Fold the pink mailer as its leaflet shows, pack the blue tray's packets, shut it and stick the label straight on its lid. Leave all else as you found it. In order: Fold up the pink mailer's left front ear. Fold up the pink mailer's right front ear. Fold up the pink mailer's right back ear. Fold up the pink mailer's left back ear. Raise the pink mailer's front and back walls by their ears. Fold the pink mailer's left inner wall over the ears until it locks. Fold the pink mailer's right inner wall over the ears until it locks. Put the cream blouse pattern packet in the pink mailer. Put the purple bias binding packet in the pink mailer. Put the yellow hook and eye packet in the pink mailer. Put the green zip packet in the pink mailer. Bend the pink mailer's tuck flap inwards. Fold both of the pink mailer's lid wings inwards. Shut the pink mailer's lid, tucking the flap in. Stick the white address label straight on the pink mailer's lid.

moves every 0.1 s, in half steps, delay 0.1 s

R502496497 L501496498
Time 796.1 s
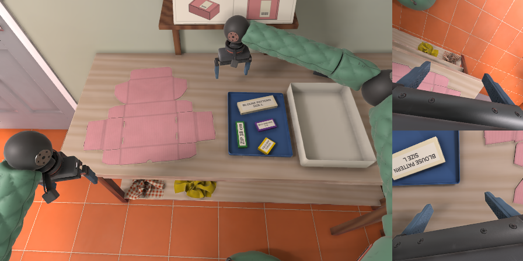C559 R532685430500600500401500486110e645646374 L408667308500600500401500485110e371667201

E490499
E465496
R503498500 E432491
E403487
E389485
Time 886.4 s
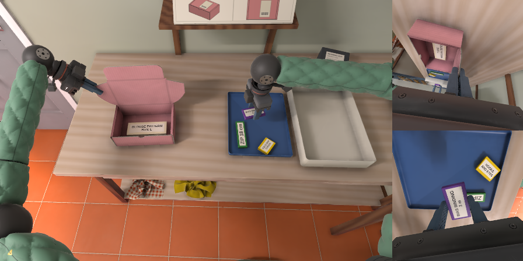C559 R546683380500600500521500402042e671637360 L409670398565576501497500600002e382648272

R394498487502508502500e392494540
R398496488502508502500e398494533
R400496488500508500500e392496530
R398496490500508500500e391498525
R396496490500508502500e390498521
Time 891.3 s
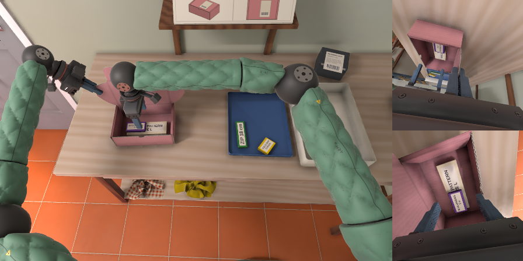C559 R448683377500600500493500400076e573631367 L409670398564576501497500600002e382647272

R606496492498518500500e590506520
R609496493498520500500e593502516
R607494493498520500500e591504512
R607494493500520500500e592504508
R602496492500522498500
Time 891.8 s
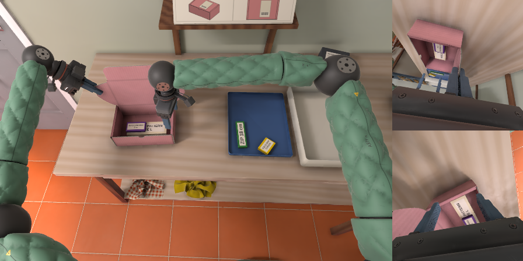C559 R477682375499600500476500403076e601629372 L409670398565576502497500600002e382647272

R589496491498526498500
R571498490498530500500
R559498489500534500500
R553498488500536500500e542498496
R553498488498536500500e538498495
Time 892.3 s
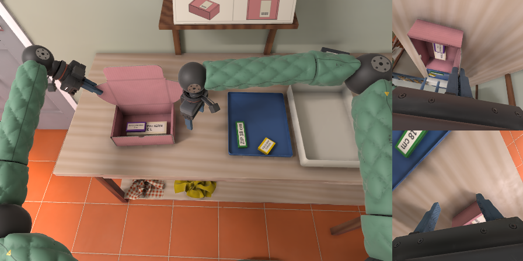C559 R497682373500600501450500414076e623628372 L409670398565576502497500600002e382647272

R553498488498536500500e538502495
R551498488500538500500e538504495
R551498488500538500500e540502494
R551498488500536500500e540504494
R551498488500536500500e538500491
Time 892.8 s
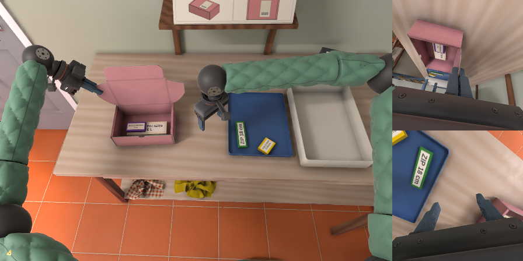C559 R511682370500600500423500437076e637625369 L409670398564576502497500600002e382647272

R551498488500536500500
R553498488500538500500
R551498488498538500500
R551498488498536500500
R553498488500536500500
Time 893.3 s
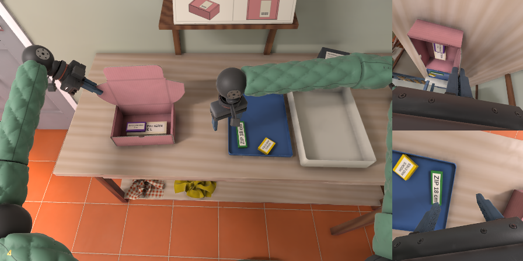C559 R525683367500600500405500468076e650624365 L409670398565576502497500600002e382647272

R549498489500536500500
R551498488500538500500e538500485
R551498488500536500500e540500483
R551498488500536500500e540504483
R553498490500536500500
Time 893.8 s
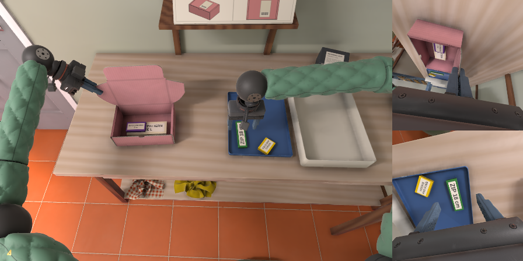C559 R538683364500600500400500502076e663624360 L409670398565576502497500600002e382647272

R551498488500536500500
R551500488500538500500
R551498488498536500500
R549498487498536500500
R549498487500536500500e539504477
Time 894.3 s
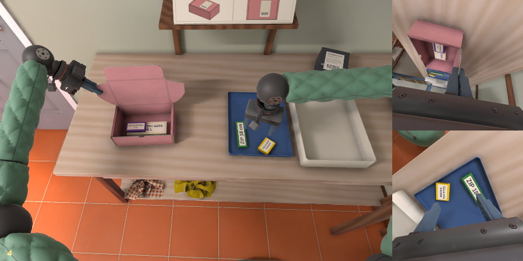C559 R552683361500600500407500537076e677625354 L409670398564576502497500600002e382647272

R549498487500536500500
R551498488500536500500
R538498491500528498500
R519498496500514498500
hold
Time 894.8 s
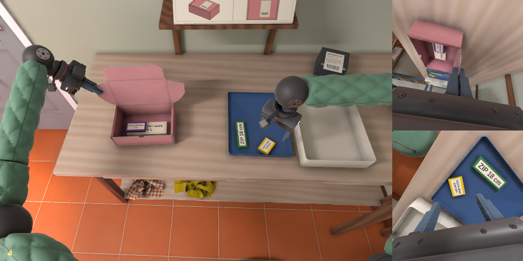C559 R564683359500600500422500563076e689626346 L409670398564577502497500600002e382647272

hold
hold
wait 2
R498496498
hold
hold
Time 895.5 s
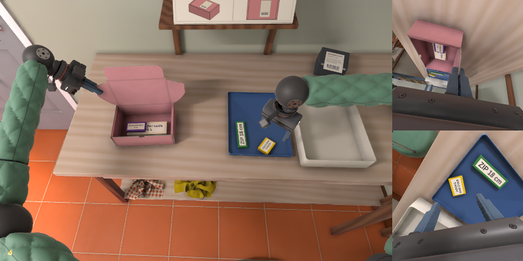C559 R564683359501600500422500563076e689626346 L409670398564577501497500600002e382647272

hold
R499532496500500502488
R495566493e487528516
R497578495e489528516
R499572496
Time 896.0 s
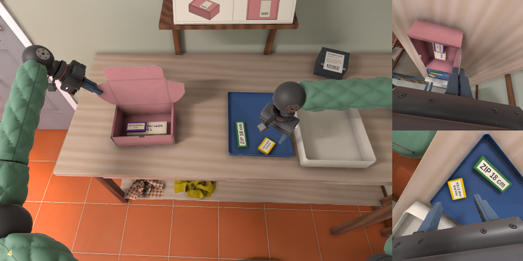C559 R563690358500600500422500563064e689629347 L409670398564576502497500600002e382648272

R501556496
R500542498
R500532498
R500530498
R500516498
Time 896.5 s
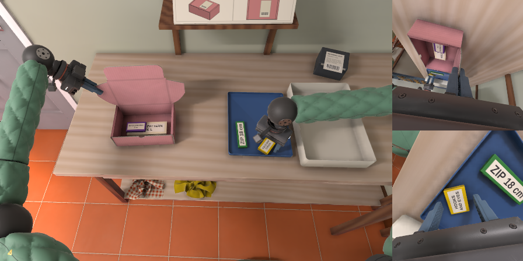C559 R563706358500600500422500563064e688635349 L409670398564577501497500600002e382647272

hold
hold
R502496498500500500477
hold
hold
hold
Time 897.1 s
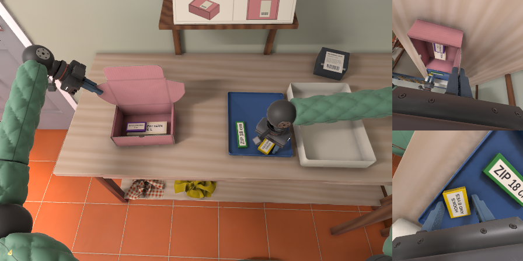C559 R563708358500600500422500563047e688637349 L409670398564576501497500600002e382647272

hold
hold
R500498498500500500497
R500498498500500500496
R500498498500500500508
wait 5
R500470500
R498438500500498500500e494474499
R492416500500496500500e484462501
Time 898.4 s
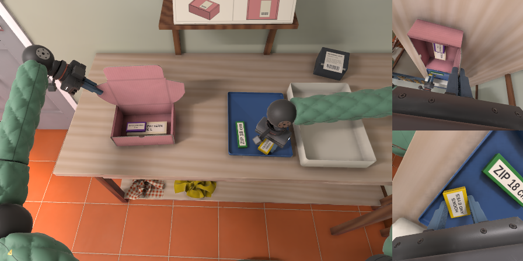C559 R563706358500600500422500563042e688636349 L409670398564576501497500600002e382647272

R484406501500490498500e478460506
R468414506500480500500e462464515
R453434509500472500500
R449464510500468500500
R451484509502464500500
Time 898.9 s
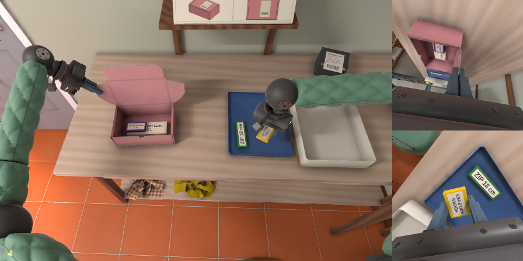C559 R556685359500600500414500551042e682625351 L409670398564576502497500600002e382648272

R453496509500462500500
R453498509500462500500
R453498509500464500500 L502498498
R453496509502464502500e448500524
R455498509500464502500
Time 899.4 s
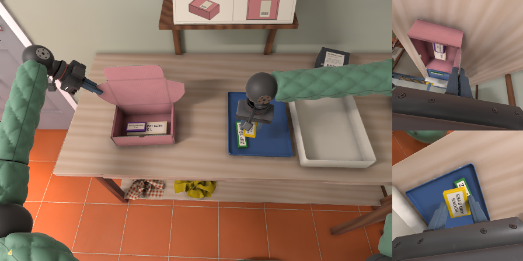C559 R543683363501600500402501519042e669624358 L409670398565576501497500600002e382647272

R455496509500464500500
R453498509500462500500
R453496509502462500500
R455496509502464500500
R453496509500464500500e447506520
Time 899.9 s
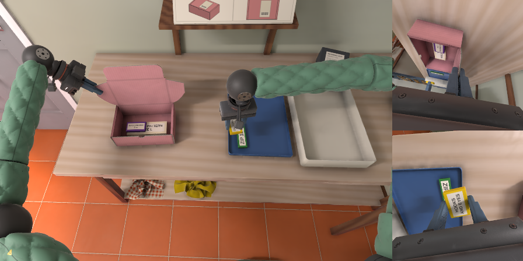C559 R529683365500600500401500483042e656624363 L409670398565576501497500600002e382647272

R453498509500462502500e447506518
R453496509500462502500
R455496511500464500500
R455498509502464500500
R455498509502464502500
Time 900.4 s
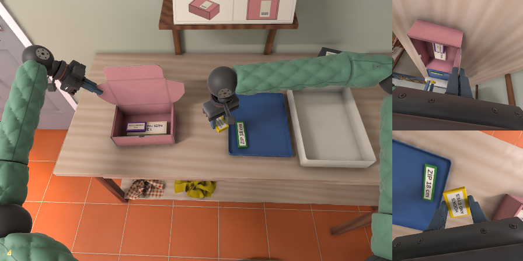C559 R516682369500600500414500450042e642625368 L409670398565576502497500600002e382647272

R455496509500464500500
R453496509500462500500e442510513
R453496509500462500500e445510511
R455496509500462500500e447512510
R455498509500464502500
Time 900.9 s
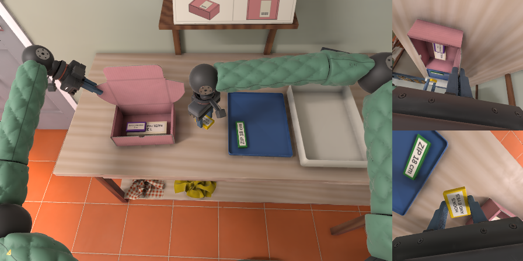C559 R503682372500600500437500423042e629626370 L409670398565576502497500600002e382647272

R453496509502464502500
R451496511502464500500
R439498508500466500500
R427500510500468500500e415518506
R413500509502470500500e402512501
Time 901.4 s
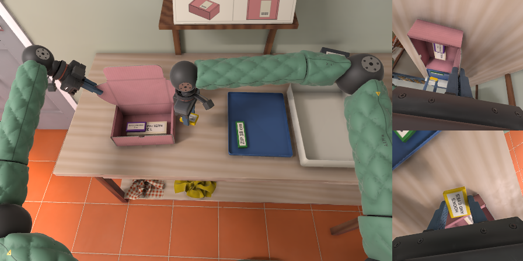C559 R488682375500600499467500406042e614629372 L409670398565576502497500600002e382647272

R405500508502472502500e394516497
R399502506502472502500e389518492
R400506509500472502500e388520488
R421524509500478500500e408532490
R447546510502484500500e434544495
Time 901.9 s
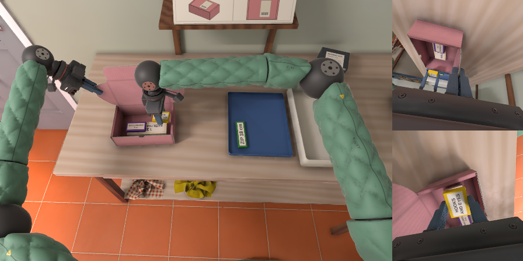C559 R461684377500600499494499400042e588630371 L409670398565576502497500600002e382647272

R475572513e461554500
R492586511e477558504
R503562507e487546504
R502528500e485530501
R502510498e488518500
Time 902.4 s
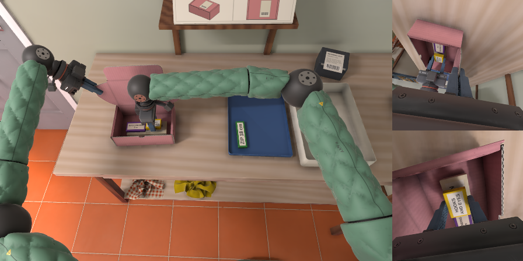C559 R453702380500600500502500400042e580640371 L409670399565576501497500600002e382647272

R502508498
R502506498
hold
hold
hold
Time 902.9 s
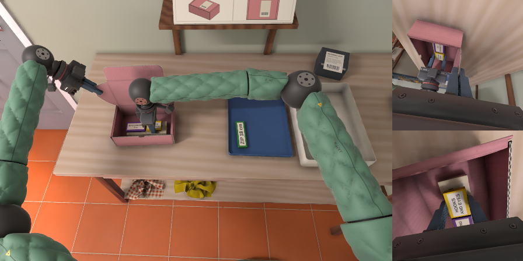C559 R453704380500600500501500400042e580642371 L409670398564577502497500600002e382647272

hold
R502498498500500500534
hold
hold
hold
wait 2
